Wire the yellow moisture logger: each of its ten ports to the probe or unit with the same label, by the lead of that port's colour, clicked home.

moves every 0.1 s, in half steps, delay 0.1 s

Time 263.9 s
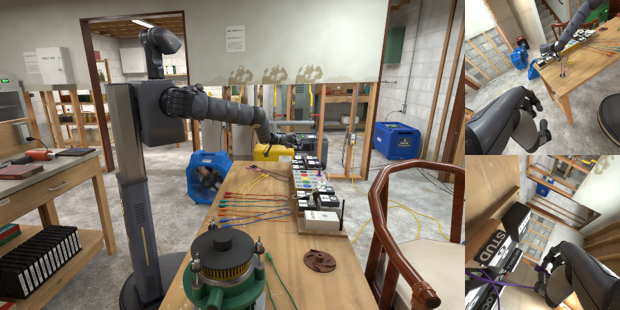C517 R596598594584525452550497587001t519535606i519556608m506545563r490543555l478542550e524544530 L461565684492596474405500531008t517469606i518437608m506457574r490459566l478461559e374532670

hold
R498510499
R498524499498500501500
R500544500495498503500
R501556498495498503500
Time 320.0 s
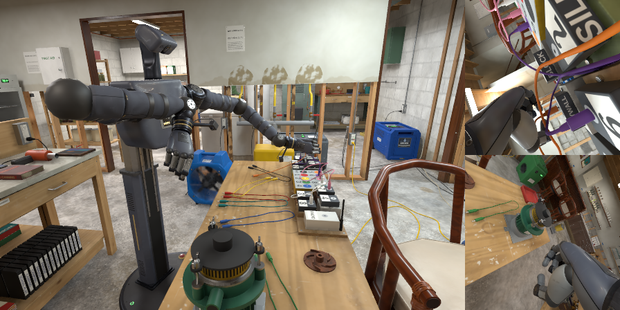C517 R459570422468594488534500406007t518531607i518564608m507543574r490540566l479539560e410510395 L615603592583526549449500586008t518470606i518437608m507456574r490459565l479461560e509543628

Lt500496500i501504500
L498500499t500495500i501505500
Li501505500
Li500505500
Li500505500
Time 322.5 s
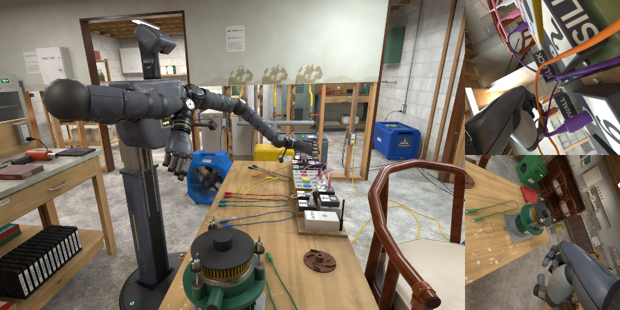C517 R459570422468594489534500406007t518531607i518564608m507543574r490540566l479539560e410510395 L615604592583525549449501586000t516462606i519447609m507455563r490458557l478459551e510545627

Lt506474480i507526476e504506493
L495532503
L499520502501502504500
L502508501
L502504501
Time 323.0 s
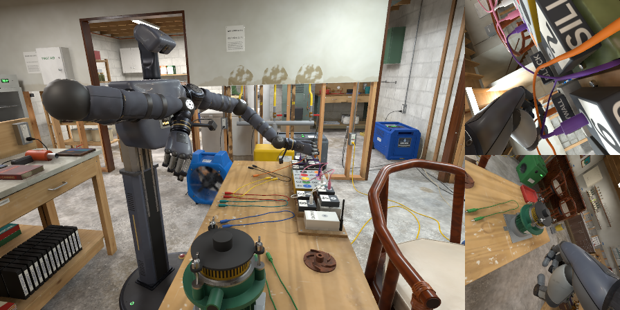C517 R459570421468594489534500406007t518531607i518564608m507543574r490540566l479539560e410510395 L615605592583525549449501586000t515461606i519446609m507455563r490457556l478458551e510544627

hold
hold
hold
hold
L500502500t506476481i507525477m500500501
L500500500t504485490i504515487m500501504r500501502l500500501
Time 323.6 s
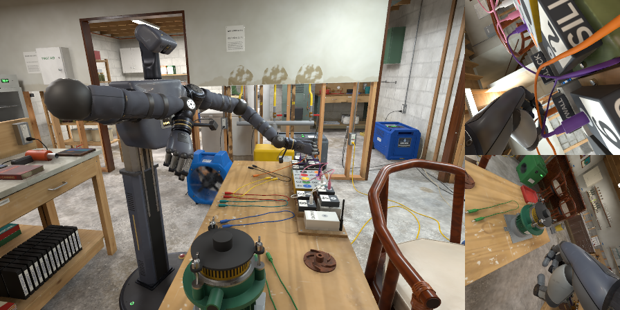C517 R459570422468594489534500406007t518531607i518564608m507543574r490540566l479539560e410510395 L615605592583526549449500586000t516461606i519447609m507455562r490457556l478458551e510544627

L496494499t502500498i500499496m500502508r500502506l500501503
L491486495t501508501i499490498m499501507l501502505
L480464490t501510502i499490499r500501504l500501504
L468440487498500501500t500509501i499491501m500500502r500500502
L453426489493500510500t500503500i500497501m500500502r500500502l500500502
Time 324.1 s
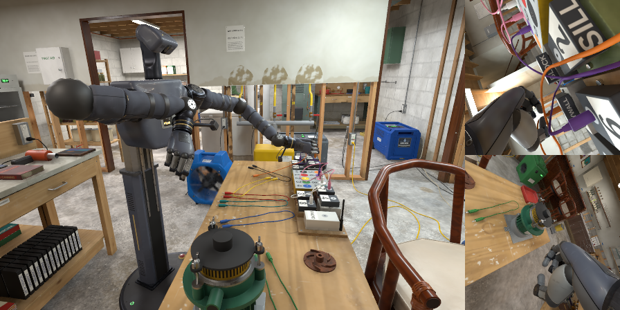C517 R460570422468594488534500406007t518531607i518564608m507543574r490540566l479539560e410510395 L613601591583526549449500586004t517467607i518439607m506457570r490459562l478460556e509542630

L436424490488500521500t500500499m500500502r500500502
L420438498480500534500i500501500m500499503r500500502
L406458502475500545500r500500502l500500502
L399476502473502550500
L398490500470502552500r500501501l501500501
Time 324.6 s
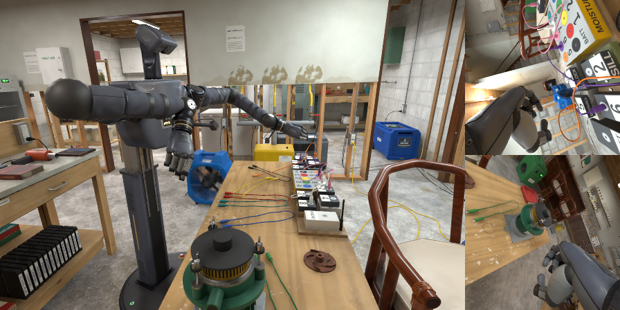C517 R459570422468594489534500406007t518531607i518564608m507543574r490540566l479539560e410510395 L593585589573552543449500586008t518470606i518436608m506456574r490459565l478460558e496527643

L399506498470502552500r500501501
L399522496470502552500l501501501e449474525
L400544494470500552500e462482516
L400564492470500554500e479486507
L401580490470502554500e488492505
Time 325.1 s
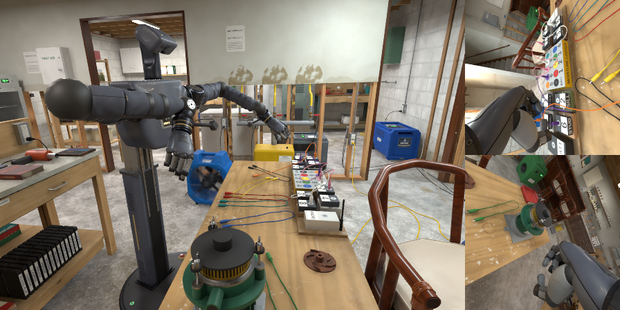C517 R459570422468594489534500406007t518531607i518564608m507543574r490540566l479539560e410510395 L564590587539589522451500587008t518469606i518437608m506456574r490460566l479461560e481519651

L404586487472500554500
L407588484472500552500
L409588482473500550500
L424578482478500541500
L444564484483502530500
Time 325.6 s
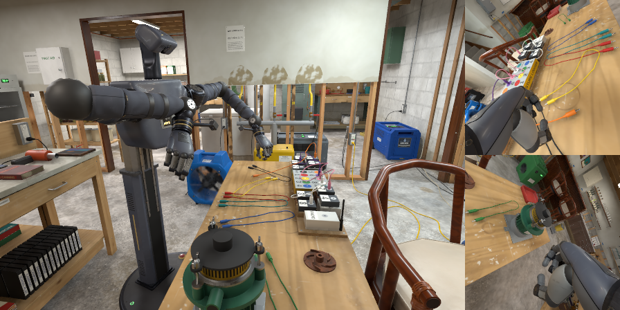C517 R459570422468594489534500406007t518531607i518564608m507543574r490540566l479539560e410510395 L535614582491600496452500588008t518469606i518437608m506456574r490460566l479461560e483520650

L467542491489502518500
L487520496495500509500
L495508496
hold
hold
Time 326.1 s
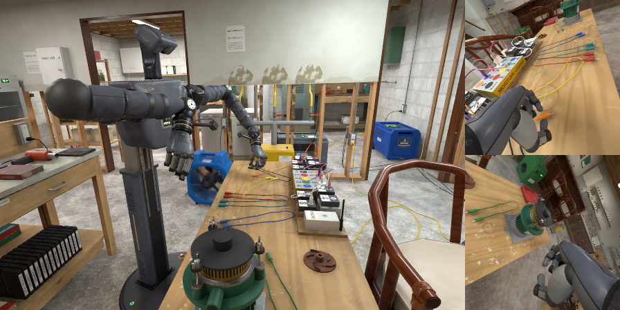C517 R459570422468594489534500406007t518531607i518564608m507543574r490540566l479539560e410510395 L526624579476596487453500588008t518469606i518437608m506456574r490460566l479461560e488524648

hold
L502504499500502500500t500502500i500498500
L506512495500504500500
L509518490500506500500
L512520487500508500500
L510522488500508500500
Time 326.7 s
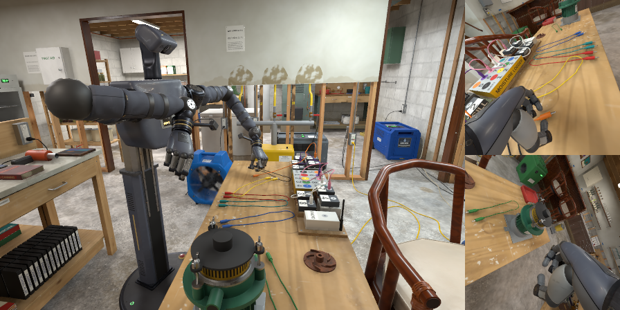C517 R459570422468594488534500406007t518531607i518564608m507543574r490540566l479539560e410510395 L527626578475596488455500589011t518471606i518435608m506456574r490460566l479461560e490526646

L506522493500506500500
L503522497
L500522500
L498518499
L500512500
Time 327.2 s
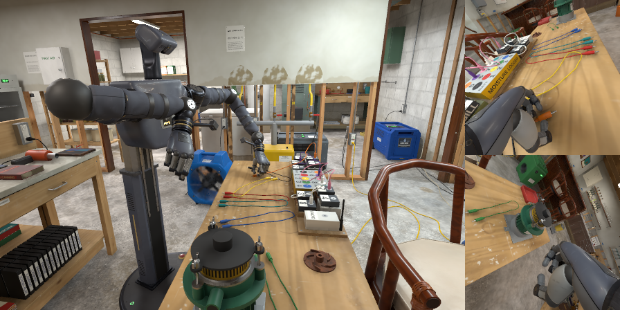C517 R459570422468594488534500406007t518531607i518564608m507543574r490540566l479539560e410510395 L529633576475596489459500591011t518471606i518435608m506456574r490460566l479461560e496530643

L500506500
hold
hold
Lt500495500i500505500
hold
Li500505500
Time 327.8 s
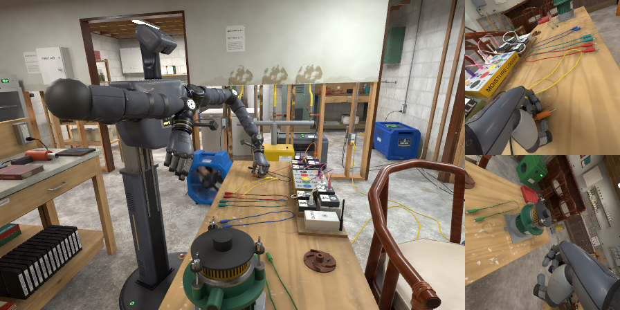C517 R459570422468594488534500406007t518531607i518564608m507543574r490540566l479539560e410510395 L529634576475596489459500591008t518469606i518437608m506456574r490460566l479461560e496530642

Li501505500
Li501505500
Lt500499500i501505500
Lt500500499i500502499l500500499
Lt501493496i501507496m500500497r500500498l500500498
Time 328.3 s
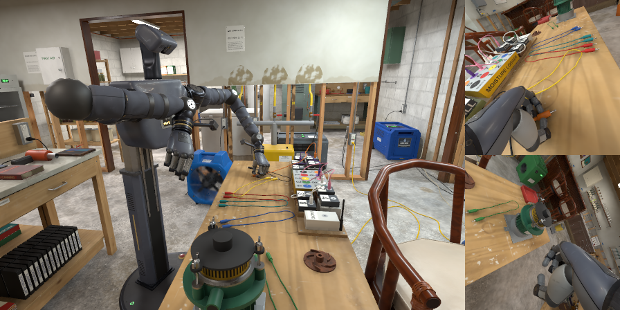C517 R459570422468594489534500406007t518531607i518564608m507543574r490540566l479539560e410510395 L529634576475596489459500591002t518467606i519442608m506456574r490460566l479461560e496530642

Lt501487493i502511492r500500497l501500497
Lt502486493i503512492m500500497r500500497
Lt502485493i503514492m500500497r500500497l501499497
Lt501490496i502510496m500500497r500500497
Lt500495498i501506498m500500497r500500497l500500498
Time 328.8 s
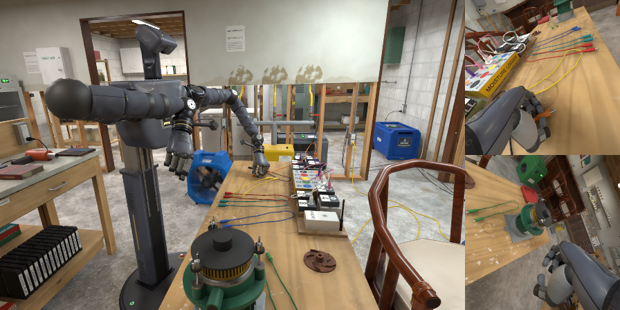C517 R459570422468594488534500406007t518531607i518564608m507543574r490540566l479539560e410510395 L529634576475596489459500591000t518465605i519444607m507456571r490460563l479461557e496530642

Lm500500497r500500497l500500498
Lm500500497l500500498
L500498500t501494497m500500497r500499497l500499498
L500494500
L504482499501500498500m500500497l500499498
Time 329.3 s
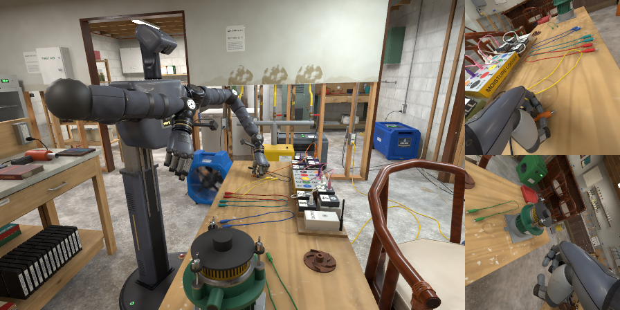C517 R459570422468594488534500406007t518531607i518564608m507543574r490540566l479539560e410510395 L529634576475596489459500591001t518465606i519444608m507456566r490460559l479460553e496530642

L512460495502502492500
L526440489506506485500m500499498r499499499l500499499
L547424480512510472500
L566416473515512461500t500493497
L580412469516514453500t500494497r500499499
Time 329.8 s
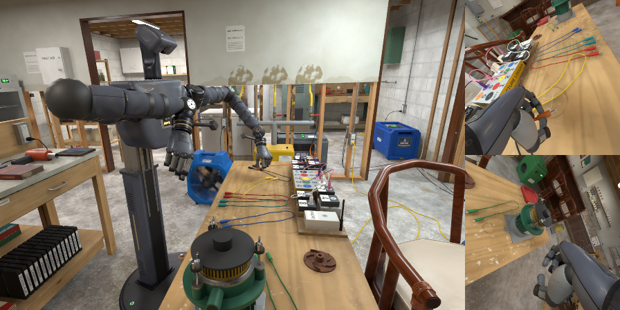C517 R459570422468594488534500406007t518531607i518564608m507543574r490540566l479539560e410510395 L538619573491599496464500593001t518465606i519444608m507455562r490459557l478459551e492525646

L586412469517516449500i501506496
L586414469516516446500r500498499
L586418469514516446500
L586428469512516445500
L586446469510516445500
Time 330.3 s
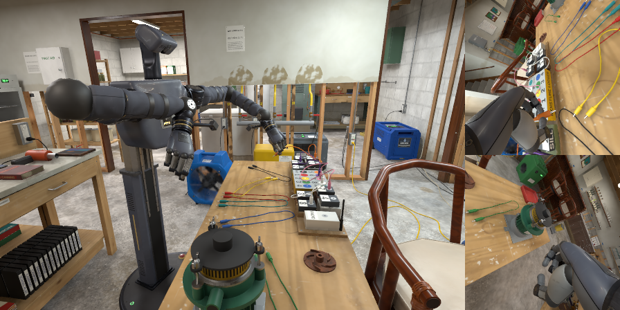C517 R459570422468594488534500406007t518531607i518564608m507543574r490540566l479539560e410510395 L561597566535593508477501597001t518465606i519444608m507455562r490457556l478458551e494525644

L587468471505516445500t501492496i502508495
L585488472505516447500t501490496i502510495
L578502477504514449500t501489495i502511494
L571508477501514454500t502487494i502512493
L562516478499514460500t502486492i503514491
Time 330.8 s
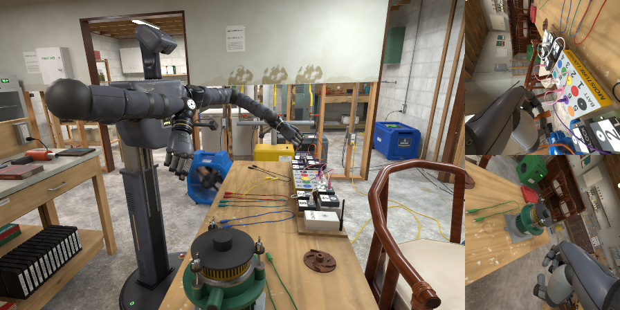C517 R459570422468594488534500406007t518531607i518564608m507543574r490540566l479539560e410510395 L586588558576564505492502600001t518465606i519444608m507455562r490457556l478458551e502530638

L554526480500512463500
L551532483501510467500t502485492i503515491
L550538485501510469500
L548548487498510470500t502486493i503513492
L535554495498506477500t502485492i503515491
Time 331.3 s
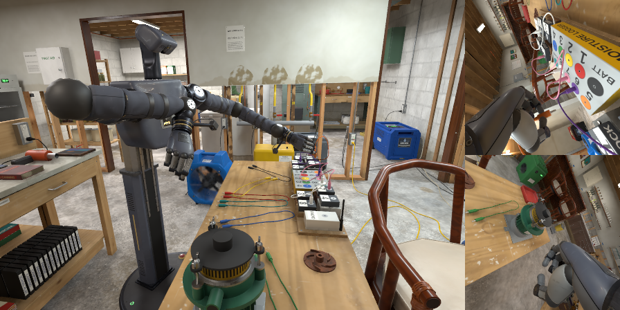C517 R459570422468594489534500406007t518531607i518564608m507543574r490540566l479539560e410510395 L602594551593536495504503600000t518465606i519444608m507455562r490457556l478458551e504551630

L518538501t502486493i503513492
L506516500500500494500t501489495i502510494
Lt501493497i502507496l500499499
hold
L500498500i501507496
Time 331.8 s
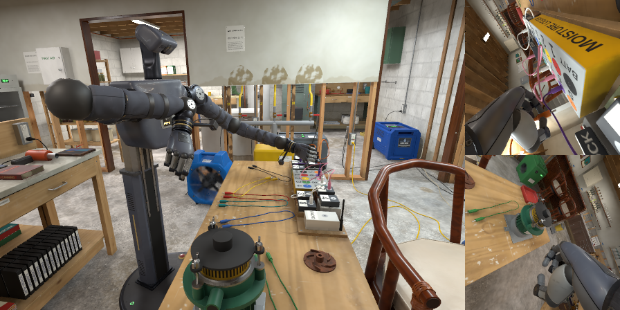C517 R459570422468594489534500406007t518531607i518564608m507543574r490540566l479539560e410510395 L607602551596525492508503600001t518465606i519444608m507455562r490457556l478458551e499570622

hold
hold
hold
hold
hold
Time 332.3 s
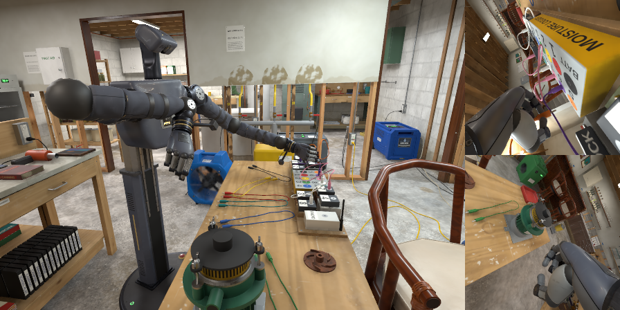C517 R459570422468594488534500406007t518531607i518564608m507543574r490540566l479539560e410510395 L607602551596525492507503600001t518465606i519444608m507455562r490457556l478458550e499570622

L501498498
hold
hold
L500506500
L500516500
L500530500
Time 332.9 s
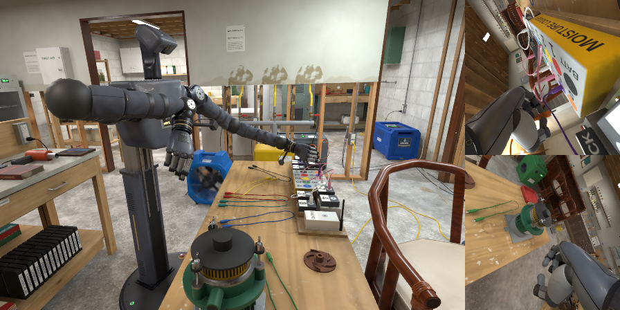C517 R459570422468594488534500406007t518531607i518564608m507543574r490540566l479539560e410510395 L607603551597525492507503600001t518465606i519444608m507455562r490457556l478458550e499570622

L500540500
L498534499502500501500
L498522499i502508496
L500514500t501490495i502510495
L500512500t500493497i501508496
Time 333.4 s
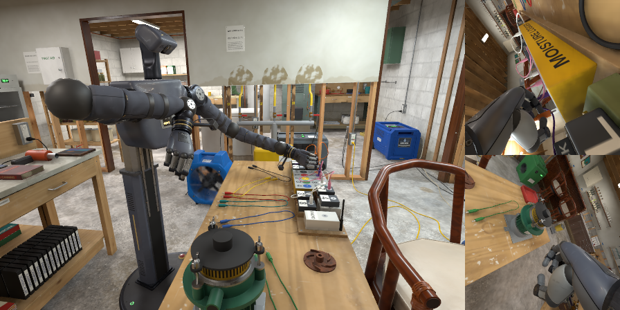C517 R459570422468594488534500406007t518531607i518564608m507543574r490540566l479539560e410510395 L607611551596525492508503600001t518465606i519444608m507455562r490457556l478458550e497576617

L502512501i501508496
L502510501
L500506500
Lt501492496
Lt501490495i502510494
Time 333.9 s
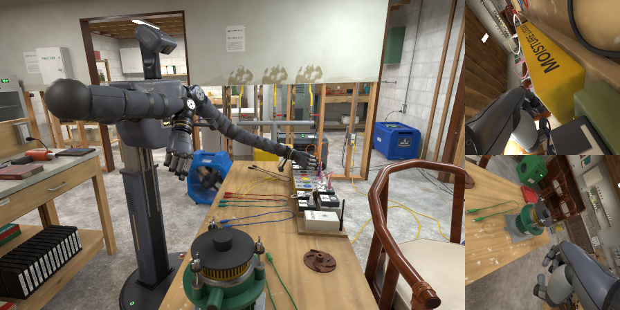C517 R459570422468594489534500406007t518531607i518564608m507543574r490540566l479539560e410510395 L607613551596525492508503600001t517465606i519444608m507455562r490457556l478458550e497578616

Lt502488494i503511493
Lt502486492i503514491l500501501
L502506501t503479487i504520486m500500501r500501501
L502510501t504474482i506524481
L501516502i506524480l501500500
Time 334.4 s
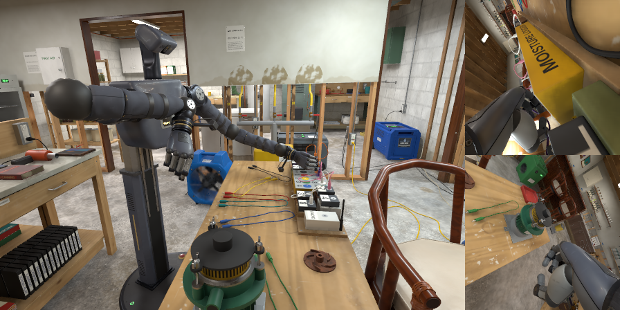C517 R459570422468594489534500406007t518531607i518564608m507543574r490540566l479539560e410510395 L607613551596525492508503600000t517465606i519445608m507455563r490457556l478458551e497578616

L499522504i506524480r500499499
L499526504t504474481
L499534504i506525480m500500499
L499532504
L497532503
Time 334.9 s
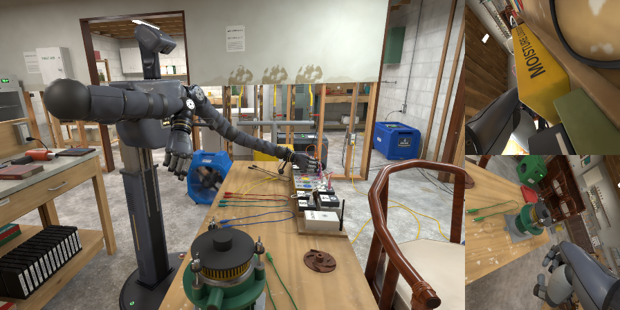C517 R459570422468594489534500406007t518531607i518564608m507543574r490540566l479539560e410510395 L607616551597524492508503600000t515463605i518444608m507455563r490457556l478458551e496580613

L499530504
hold
L499516502
L501502498
L502498499
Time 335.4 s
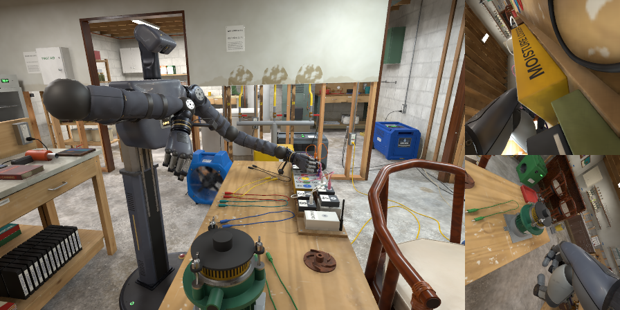C517 R459570422468594489534500406007t518531607i518564608m507543574r490540566l479539560e410510395 L607616551596525492507503600000t514463605i518444608m507455562r490457556l478458551e496580613

hold
hold
L500500500
Lt506474482
Lt505477485i505523483
Lt505481488i504519486m500500502r500501501l500500501
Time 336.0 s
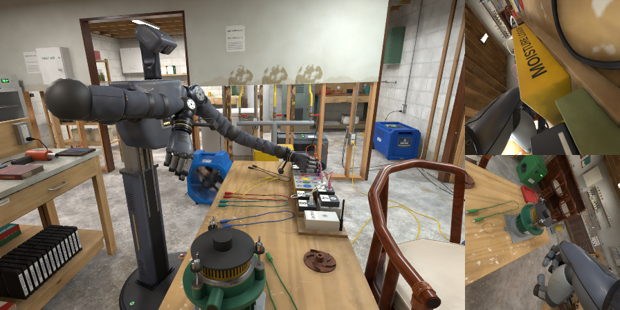C517 R459570422468594488534500406007t518531607i518564608m507543574r490540566l479539560e410510395 L607616551596525492508503600000t515463606i519444608m507455562r490457556l478458551e496579614

L501498498t503493496i501507494m500501506r500502503l501502503
L498494499t502503500i499495499m500501510r500504507l501502507
L494488500t502505501i499493500r500502505l501502507
L483468501t501506501i499492500r500501504l500501505
L470446502499500502500t501505501m500500502r500500502
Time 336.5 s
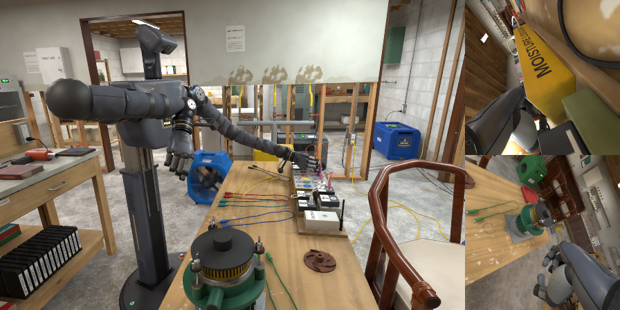C517 R460570422468594488534500406007t518531607i518564608m507543574r490540566l479539560e410510395 L606614551596525492507502600004t517467606i518440607m507456572r490460562l479461558e496579616

L450428500500500506500m500500502r500500502l500500501
L432418497502500515500t500499500i500501500r500500502
L417424493502502523500r500500502
L407438492504500530500
L397456489504498537500
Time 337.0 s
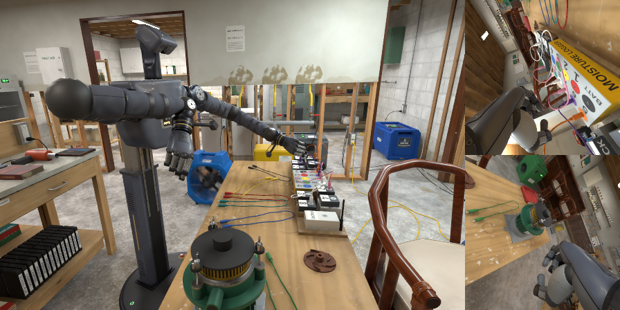C517 R459570422468594488534500406007t518531607i518564608m507543574r490540566l479539560e410510395 L588594550592538492508502600008t518469607i518436608m507456574r490460565l479461559e498553634

L393474490503498540500
L389486480504500543500
L389492474504502543500
L391496466502502542500
L395496459502500542500
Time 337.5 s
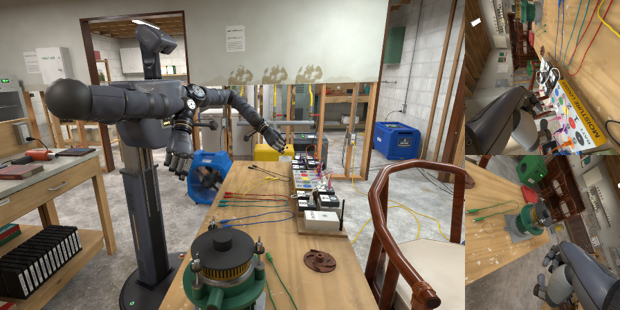C517 R459570422468594488534500406007t518531607i518564608m507543574r490540566l479539560e410510395 L557590545571570495506501600008t518469607i518437608m507456574r490460566l479461559e498531641

L397494454502500542500
L397496452502500542500
L400498448505500541500
L404502443503502540500
L407516440502500542500
